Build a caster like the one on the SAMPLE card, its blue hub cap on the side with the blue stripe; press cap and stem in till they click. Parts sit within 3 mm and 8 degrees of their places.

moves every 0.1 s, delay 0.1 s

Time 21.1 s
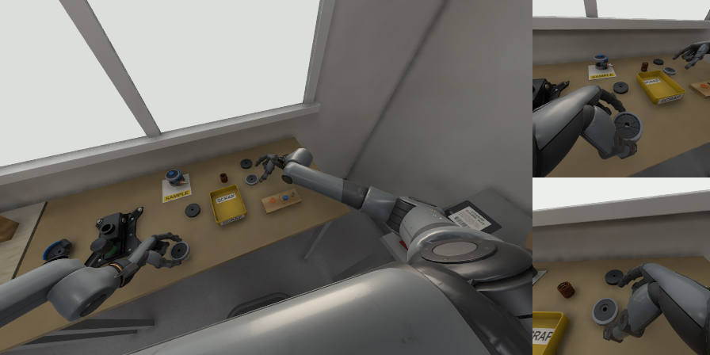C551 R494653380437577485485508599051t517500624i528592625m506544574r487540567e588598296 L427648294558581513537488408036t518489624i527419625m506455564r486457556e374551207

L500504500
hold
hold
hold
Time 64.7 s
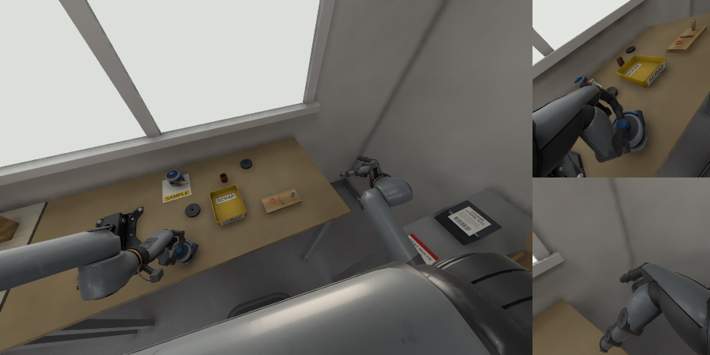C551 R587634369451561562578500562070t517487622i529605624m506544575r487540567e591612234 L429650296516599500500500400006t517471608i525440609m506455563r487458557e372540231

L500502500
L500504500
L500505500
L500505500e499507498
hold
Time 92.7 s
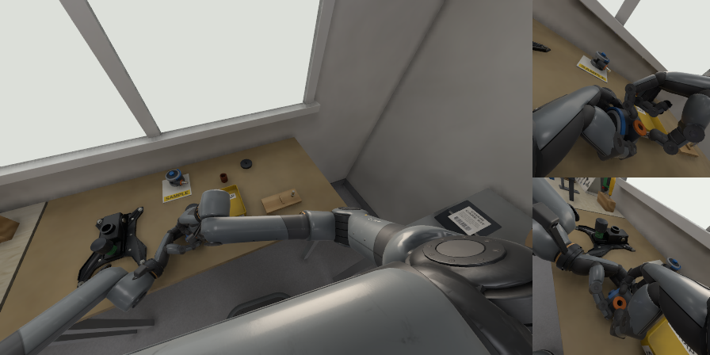C551 R440649307494597478412505548017t517523608i526568609m506544571r487540562e554609297 L436657312586528544547492412051t517491623i527414624m506433625r485428621e382586209

R500494500500501500500i500497499 Lt503473496i500514500r499500500
R502484501499502501500i500499500 Li500514500r499501500
R514481507497506503500t500502500i500499500 Li500514499r499501500
R531485515495510505500t500501500i500501501 Lt502473496i500514499r499501500
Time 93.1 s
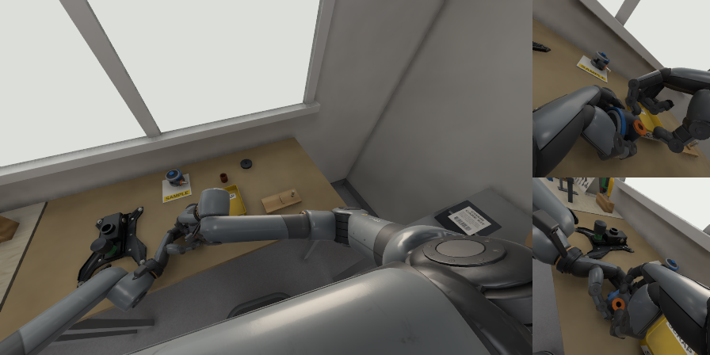C551 R440646307493597478413505549016t517523608i526567608m506544574r487540566e555609298 L436657312586528544547492412051t518491623i527414625m506433625r485429621e382586209

R543490520494513506500t500501500 Li500514499r499500500
R548494522494514506500 Li500514499r499500500
R549497523493514505500 Li500514499r499500500
R548498523493513506500 L500502500i500514499r499501500
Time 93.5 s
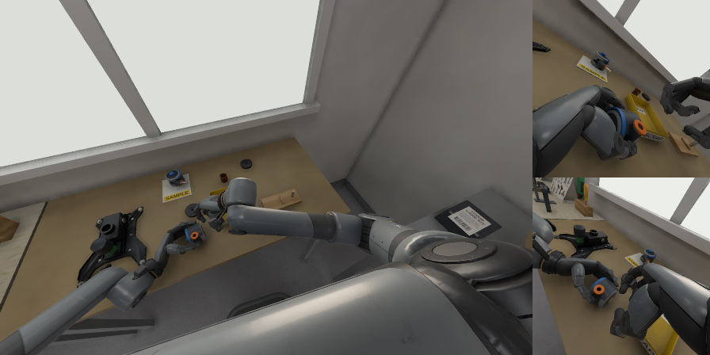C551 R456640314480594473423502564015t518525608i526568609m506544574r487540566e572610292 L435657311586528544547492412051t518491623i527414625m506433625r485429621e382586209

R547499523494513506500 Li500514499r499501500
R548500522494514506500 Li500514499r499501500
R548501522493514506500e538485478 Li501514499r499500500
R548502522493514506500 Li501514500m500507499r499500500
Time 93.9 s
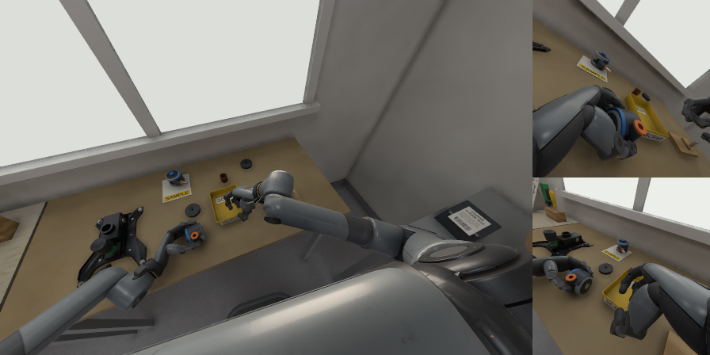C551 R476640324465589469437502578015t518525608i526568609m506544574r487540566e590606281 L436657312586528544547492412051t518491623i527414625m506433625r485429621e382586209

R548502523493514506500 Li501514500r499501500
R548502523493514506500 Li501514499r499501500
R547503523493514506500 Lt501473496i501514499m500508498r499501500
R547504522493514505500 Li501514499r499501500
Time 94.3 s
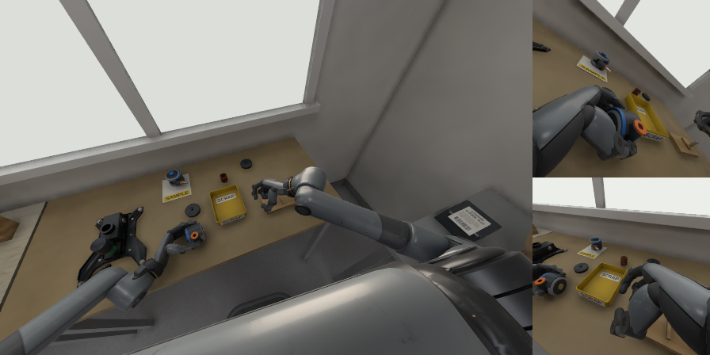C551 R497640333451581469455506589015t518525608i526568609m506544574r487540566e604599272 L436657312586528544547492412051t518491623i527414625m506432625r485429621e382586209

R547506522494514505500 Li501514499r499501500
R547506522494514506500 Li501514499r499501500
R547507523493514506500 Li501514499r499501500
R547509523493513506500 Li501513499r499501500
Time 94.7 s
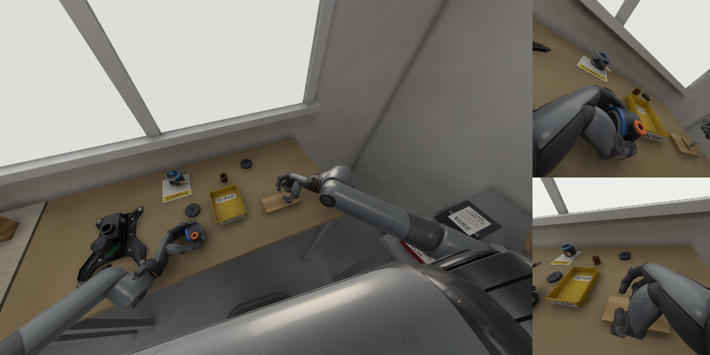C551 R517642343438574474474512596015t518525608i526568609m506544574r487540566e612591264 L436657312586528544547492412051t517491623i527414625m506432625r485429621e382586209

R544512522494513506500 Li501513499r499501500
R541515521494513506500 Li501514499r499501500
R529518515495511505500 Li501514500r499501500
R514519509496508503500 Li501514500r499501500
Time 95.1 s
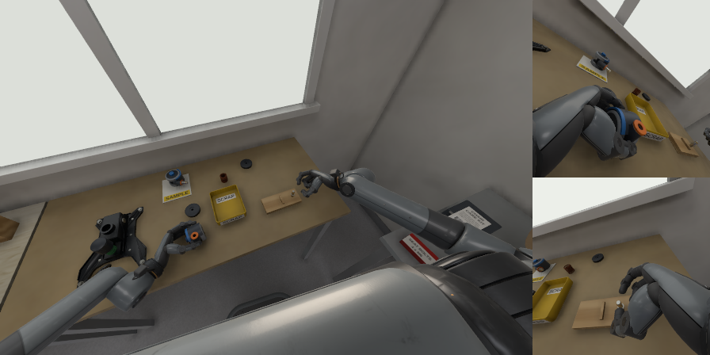C551 R536646352426565480492520598015t518525608i526568609m506544574r487540566e616586261 L435657312585528544547492412051t517491623i527414625m506432625r485429621e382586209

R504514504498504501500 Li501514499r499501500
Li501514499r499501500
Li501514499r499501500
Li501513499r499501500
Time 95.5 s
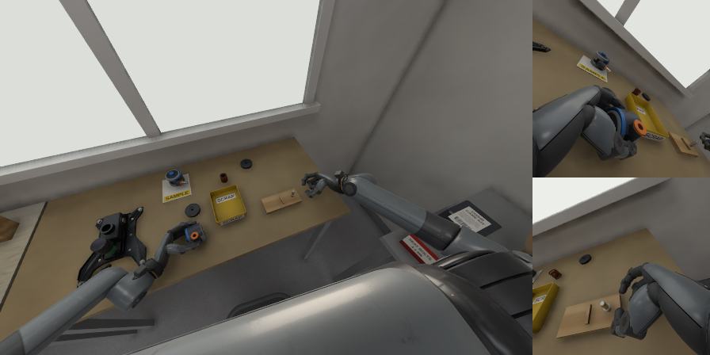C551 R540652355423562484498523597015t518525608i526568609m506544574r487540566e614589261 L436657312585528544547492412051t517491623i527414625m506432625r485429621e382586208

R499500500t500501500i500498500 Li501513499r499501500
R494503500500501500500i500498499 Lt502473496i501514499r499501500
R488506500i500499500 Li501514500r499501500
R481511499i500498499 Li501514500r499501500
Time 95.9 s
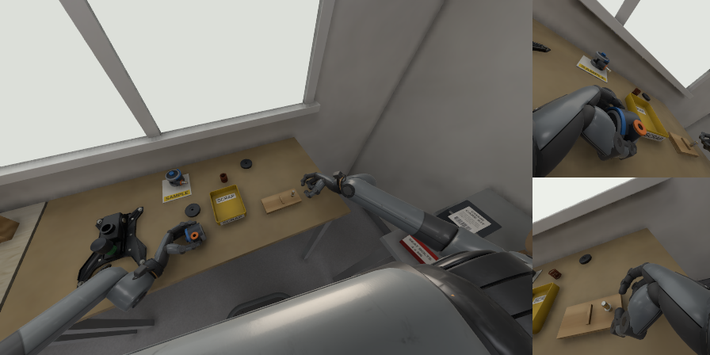C551 R538653355423562484499523597013t518525608i526566609m506544574r487540566e614590261 L435657312585528544547492412051t517491623i527414625m506432625r485429621e382586209

R477515499499500500500t500503499i500497499m500500498r500500498 Li501514500r499501500
R479514498t500501500i500499500m500500501r500500501 Li501514499r499501500
R485511498i500501500m500500501r500500501 Li501514499r498501500
R492507498i500502501 Li501514499r498500500
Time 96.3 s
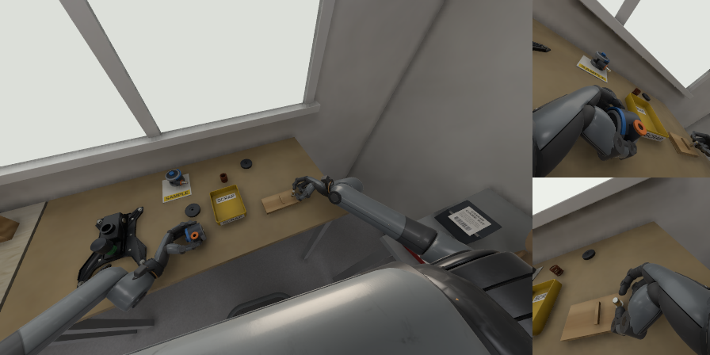C551 R530658354423562484499524597011t518527607i526565608m506544574r487540566e609596262 L436657312586528544547492412051t517491623i527414625m506432625r485429621e382586208

Li501513499r498500500
Li501513499r498501500
Li501514499r499501500
Rt500501500i500499500 Li501514499r499501500
Rt500505500i500495500 Li501514499r498501500
R499501500 Li501514499r498501500
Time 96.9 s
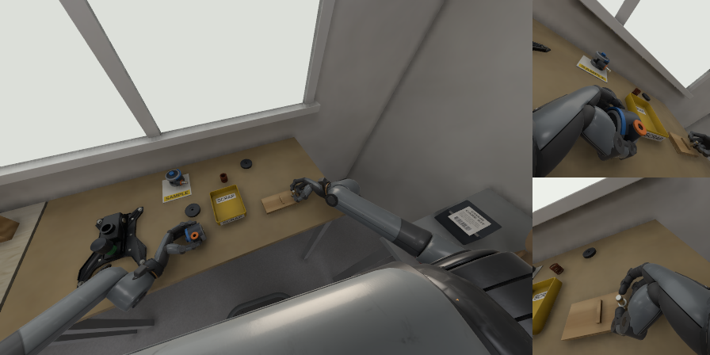C551 R528659354423562484499524597012t518527608i526566609m506544575r487540567e608598262 L436657312586528544547492412051t517491623i527414625m506432625r485429621e382586209

Ri500495500 Li501513499r498501500
R499501500i500495500 Li501513499r498501500
R499501500i500495500 Li501514499r498501500
Rt500501500i500495500 Li501514500r498501500
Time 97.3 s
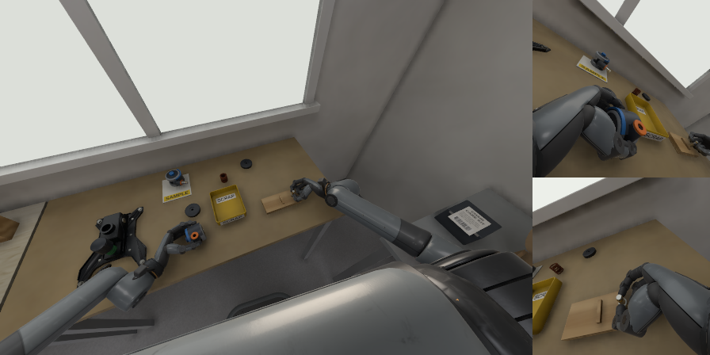C551 R528659353423562484499524597004t518532608i525560609m506544575r487540567e608598262 L436657312585528544547492412051t517491623i527414625m506432625r485429621e382586209

R499501500t500503500i500495500 Li501514500r498501500
Rt500504500i500495500 Li501514499r498501500
Rt500502499i500498498m500500499r500500499 Li501514499r498501500
Rt501505497i500495496m500500497r500500497 Li501514499r498501500
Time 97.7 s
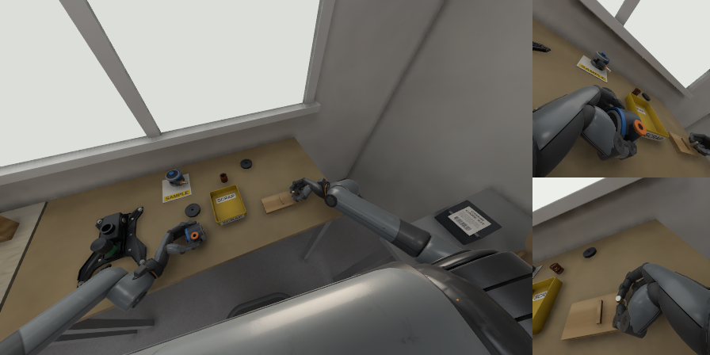C551 R528660354423562484499524597001t517532608i525555610m506544575r487540567e607598262 L436657312586528544547492412051t517491623i527414625m506432625r485429621e382586209

Rt501509495i499492494 Li501513499r498501500
R499494501t501507497i500494497m500500497r500500497 Li501513499r498501500
R499484500m500500497r500500497 Li501514499r498501500
R494476497500499500500i499494497m500500497r500500497 Li501514499r498501500
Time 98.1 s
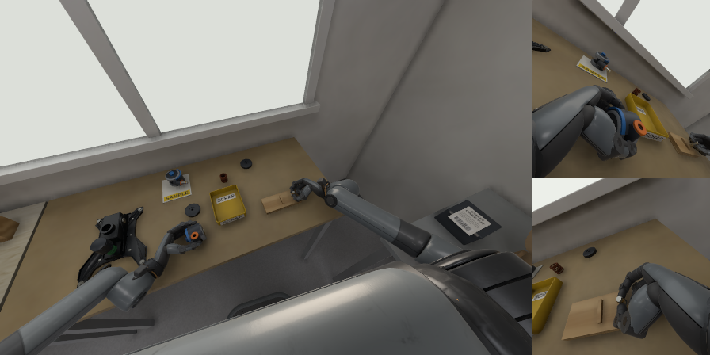C551 R528659353423562484499524597000t516533607i525555609m506544572r487540564e608598262 L436657312586528544547492412051t517491623i527414625m506432625r485429621e382586209

R485471493500498500500m500500497r500500497 Li501514499r498501500
R473474486500497500500t502507497m500500497r500500497 Li501513499r498501500
R464481481501496500500t502508497i499493496m500500497 Li501513499r498501500
R458487478500496500500t502509496i499492495m500500497r500501497 Li501513499r498501500
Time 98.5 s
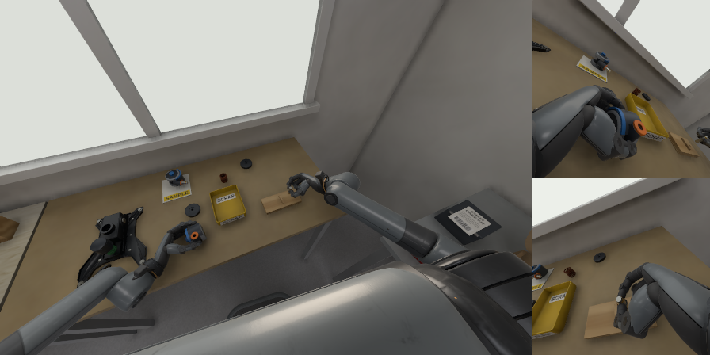C551 R521648350424562482496524597000t516533607i525555609m506544568r487541560e608597260 L435657312585528544547492412051t517491623i527414625m506432625r485429621e382586209

R456488477500496501500t503509496m500500497 Li501514499r498501500
R457490477500496501500t503509496i499491495m500500497 Li501514500r498501500
R457491477500496500500m500501498r500501499 Li501514500r498501500
R456492477500496500500 Li501514499r498501500
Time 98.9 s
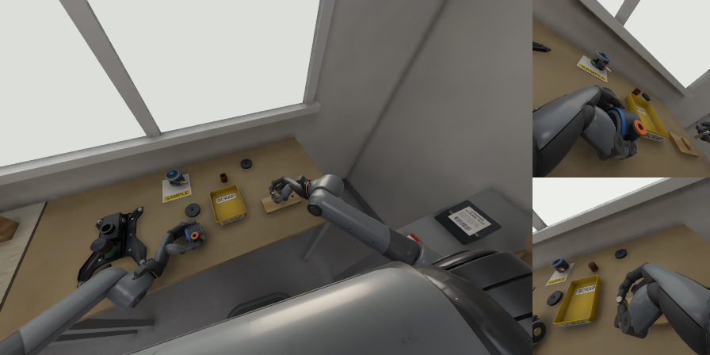C551 R503642340424562478490523597000t516534607i525555609m506544565r487541557e602605259 L436657312585528544547492412051t517491623i527414625m506432625r485429621e382586209

R456493477500496500500 Li501514499r498501500
R456494477500496500500 Li501514499r498501500
R456494477501496500500 Li501513499r498501500
R456495477500497500500 Li501513499r498501500
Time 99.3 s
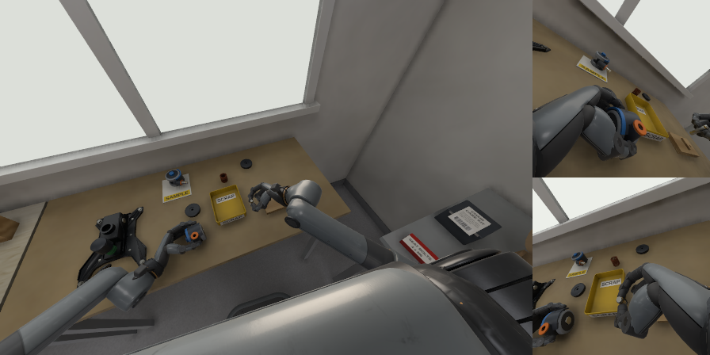C551 R484639330426562473485523596000t516534607i525554609m506545563r486542557e591613259 L436657312585528544547492412051t517491623i527414625m506432625r485429621e382586209

R456496477500497500500 Li501513499r498501500
R456497476500496500500 Li501514499m500509497r498501500
R456499476500496500500e470510504 Li501514499r498501500
R457501477500496500500e471508503 Li501513500r498501500
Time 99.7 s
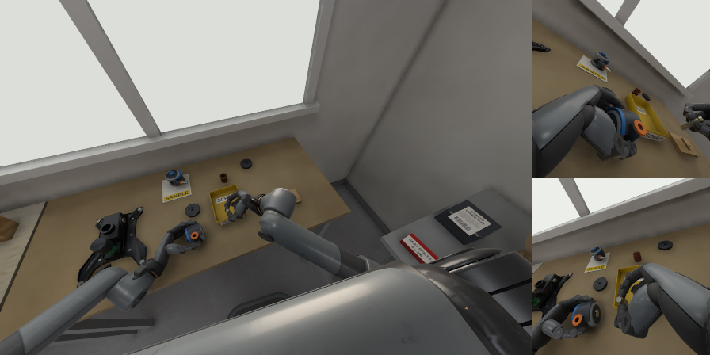C551 R465637320428562470480523595000t516534607i525554609m506545563r486542557e578620260 L436657312585528544547492412051t517491623i527414625m506432625r485429621e382586209

R460503479500497500500e471507501 Li501513500m500508498r498501500
R468505483500497500500 Li501513500r498501500
R478507488 Li501514499r498501500
R488505494 Li501514499r498501500
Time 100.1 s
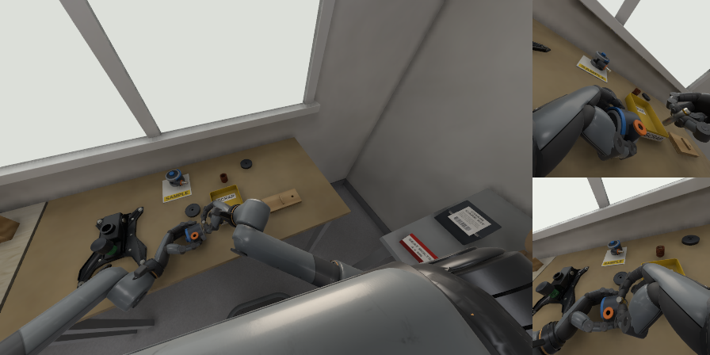C551 R448638310430563466475523594000t516534607i525554609m506545563r486542557e566623261 L436657312586528544547492412051t517491623i527414625m506433625r485429621e382587209

Rt504509496r500501500 Li501514499r498501500
Li501513499r498501500
Li501513499r498501500
Li501513499r498501500
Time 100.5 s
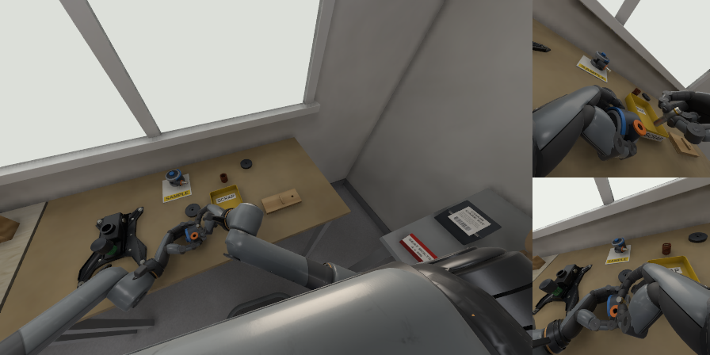C551 R445639309430563466474523594000t516534607i525554609m506545563r486543557e563623260 L436657312586528544547492412051t517491623i527414625m506433625r485429621e382587209

Li501514499r498501500
R498500499499500500500 Li501514500r498501500
R492501496496500500500 Li501513500r498501500
R486502493494499500500 Li501513499r498501500
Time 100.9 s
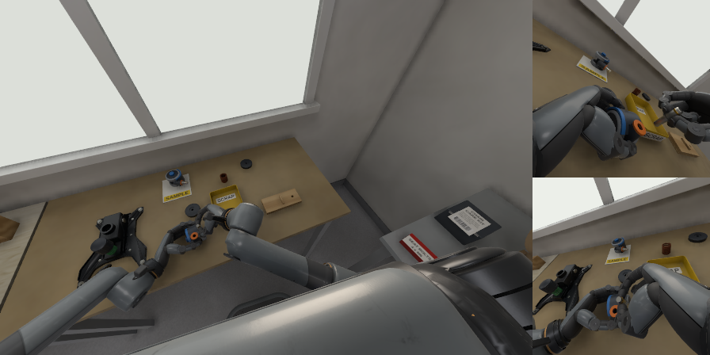C551 R444639309430562465474523594000t516534607i525554609m506545563r486543557e563623260 L436657312585528544547492412051t517491623i527414625m506433625r485429621e382586209

R484503493493499499500e491500513 Li501514499r498501500
R487504494494500499500e496498518 Li501514499r498501500
Li501513499r498501500
R499501500499500500500 Li501513499r498501500
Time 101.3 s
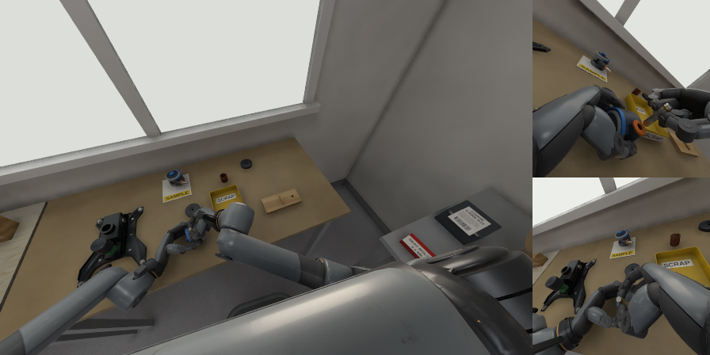C551 R439640305431559459474532591000t516534607i525554609m506545563r486543557e559623265 L436657312586528544547492412051t517491623i527414625m506433625r485429621e382586209

R500500500 Li501513499r498500500
Li501514500r498501500
Li501514500r498501500
R500502500 Li501514499r498501500
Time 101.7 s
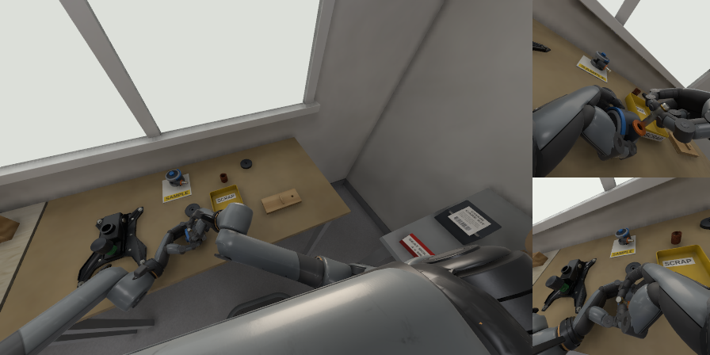C551 R438641305431559459474532591000t516534607i525554609m506545563r486543557e559623265 L436657312586528544547492412051t517491623i527414625m506433625r485429621e382586209

R500503500t505510496i499491495 Li501514499r498501500
R500504500499500500500 Li501514499r498501500
R500504500 Li501513499r498501500
R500504501 Li501513499r498501500
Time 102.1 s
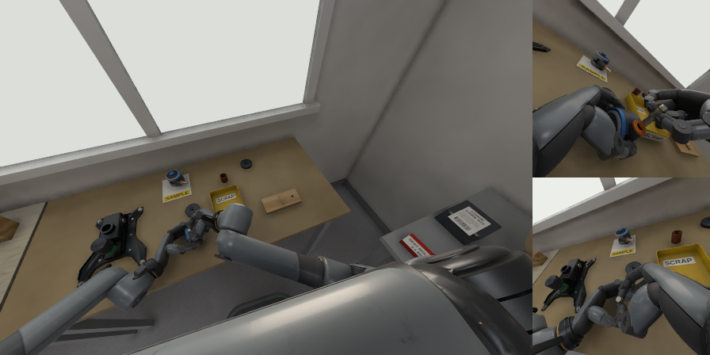C551 R438642305431559459474533591000t517534607i525554609m506545563r486543557e559623265 L436657312586528544547492412051t517491623i527414625m506433625r485429621e382586209

R500503501 Li501513499r498501500
R500503501 Li501513499r498501500
R500503500 Li501513499r498501500
R500503500 Li501513499r498501500
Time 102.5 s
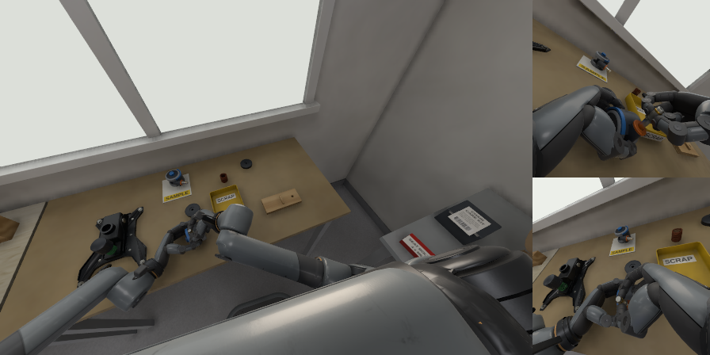C551 R438643305431559458474533591000t517534607i525554609m506545563r486543557e559623265 L436657312586528544547492412051t517491623i527414625m506433625r485429621e382586209

R500503500 Li502513500r498501500
R500504501 Li502513500r498501500
R500505501 Li502514500r498501500
R500505500 Li502514499r498501500
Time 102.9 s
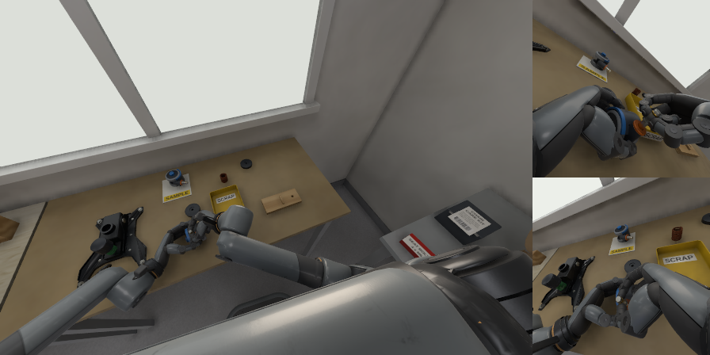C551 R438644305431559458474533591000t517534607i525554609m506545563r486543557e559623265 L436657312585528544547492412051t517491623i527414625m506433625r485429621e382586209

R500506500 Li502514499r498501500
R500506501 Li502514499r498501500
R500505501 Li502513499r498501500
Li502513499r498501500
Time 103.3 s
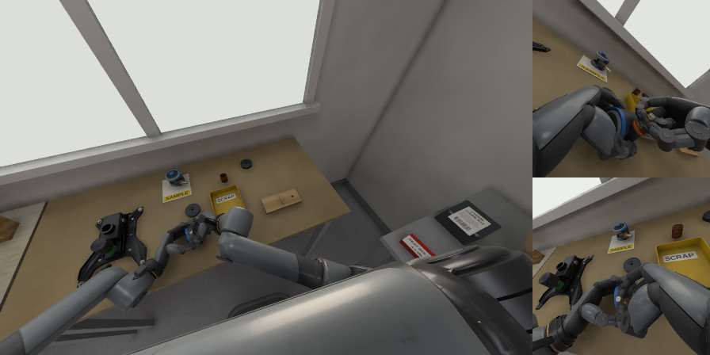C551 R438647305431559458474533591000t517534607i525554609m506545563r486543557e559623264 L436657312585528544547492412051t517491623i527414625m506433625r485429621e382586209

Li502513499r498501500
Li502513500r498501500
Li502514500r498501500
R500502500t505514493i499487492m500500501r500499500 Li502514500r498501500
R500504500t506522487i499480485r500499501 Li502514499m500509497r498501500
R500506501t507527482i498476480 Li502514499r498501500
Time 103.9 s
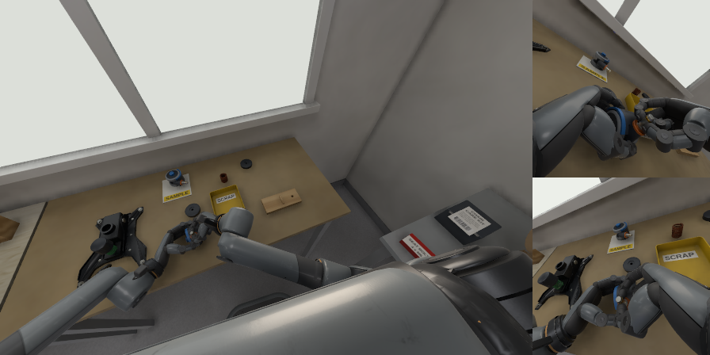C551 R438647306430559459474533591000t517534607i525554609m506545564r486543557e560623264 L436657312585528544547492412051t517491623i527414625m506432625r485429621e382587209

R500508501 Lt503473496i502513499r498501500
R500510501t508528482m500500499r500501499 Li502513499r498501500
R500511501 L500502500i502513499r498501500
R500514501 Lt505473496i502513499r498501500
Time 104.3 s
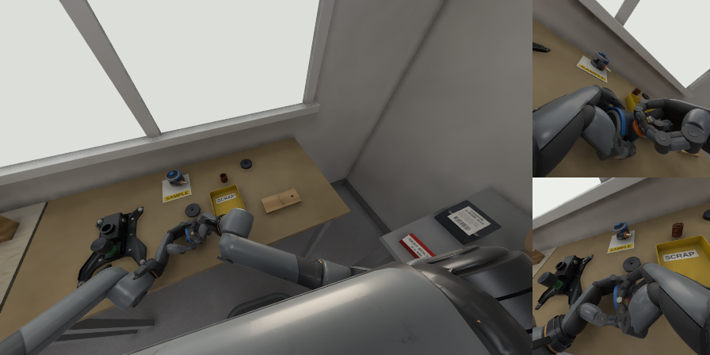C551 R438648306430558459474532591000t516534608i524552608m506545564r487542557e559623264 L435657312585528544548493412051t516490623i527414625m506432625r485429621e382587209

R500516501t506528482 Li502513499r498501500
R500518501 Li502514499r498502500
R498501502500500500500 L498501502500500500500i502514500r498502499
R499501501499500499500 Lt506473496i502514500r498502499
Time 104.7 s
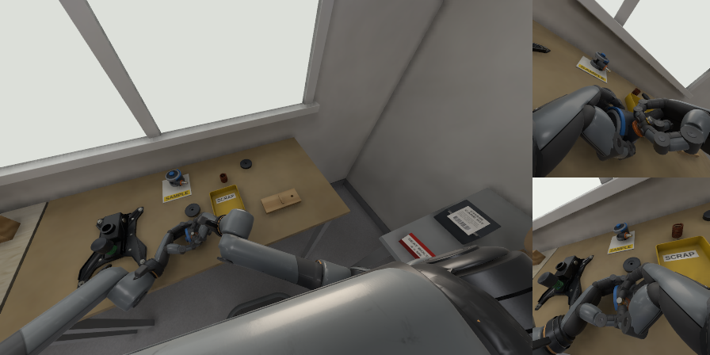C551 R437648306429558460473531591000t515533608i524551608m506545563r486543556e559623264 L435657312585528544548493412051t515490623i527414624m506432625r485428621e382587209

Li502514500r498501500
Li502514499r498501500
Li502514499r498501500
L500501500i502514499r498501500
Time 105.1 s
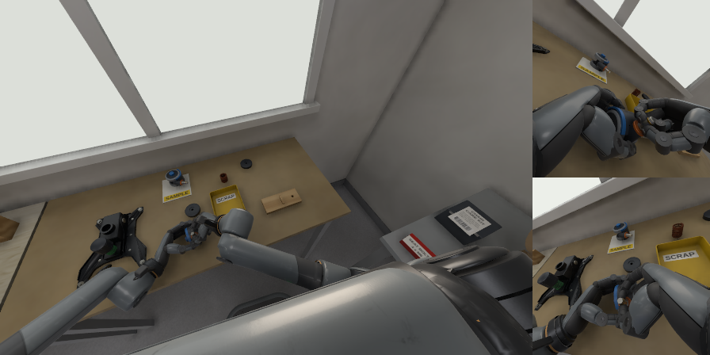C551 R438648305430558459474532591000t514534607i524551608m506545563r486543556e559623263 L435657312585528544548494412051t517491623i527414625m506432625r485429621e383587208

Lt505473496i502513500r498501500
R501504501500500499500 Li502514500r498501500
R501507501 Li502514500r498501500
R501509501 Li502514499r498501500
R501511501 Lt506473496i502514499r498501500
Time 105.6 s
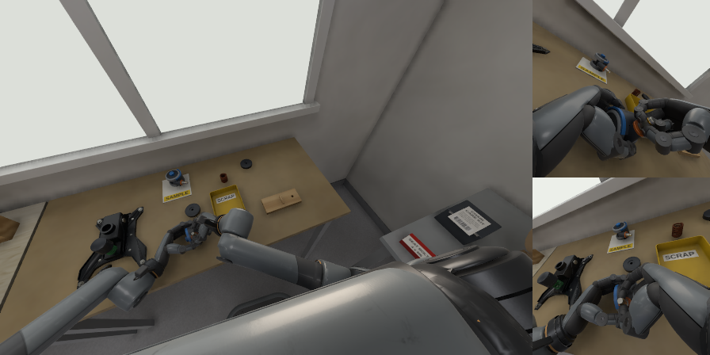C551 R438648306430559459474533591000t514534607i524551607m506545563r486543556e559623264 L435657312585528545548495412051t516490623i527414625m506432625r485429621e383587209

R501513502 Li502514499r498502500
R501516502 Li502514499r498502500
R501518502 Li502514499r498502500
R501520502 Li502514499r498502500
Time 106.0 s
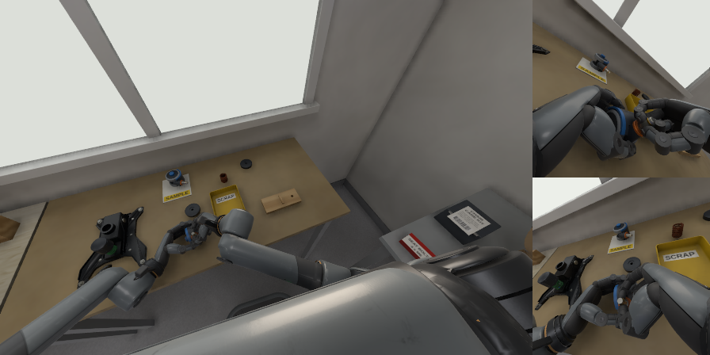C551 R437648306430558459473531591000t514534607i524551607m506545563r486543556e559623264 L435657312585528545548495412051t516490623i527414625m506432625r485429621e382587209

R500522502 Li502514499r498502500
R501525502 Lt507473496i502514499r498502500
R500501502498500499500 L498502502500500500500i502514499r498502500
Li502514499r498502499
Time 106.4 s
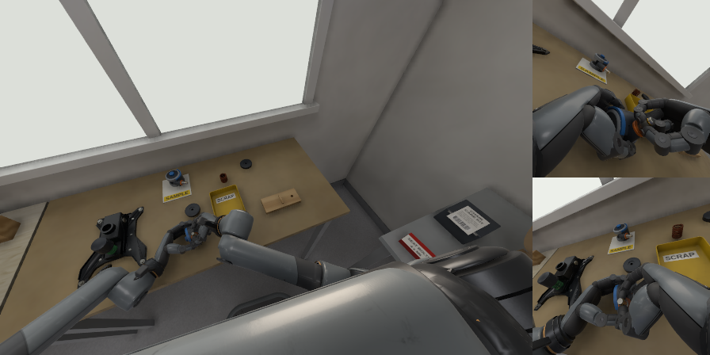C551 R437649306429559460473530592000t514533607i524550607m506544562r486543556e558624264 L435657313585529545548495412051t516490623i527413625m506432625r485428621e382588210

L498501502498500499500i502514500r498501500
R500503501 Li502514500r497497500
Li502514500r497498501
Li502514500r498500500
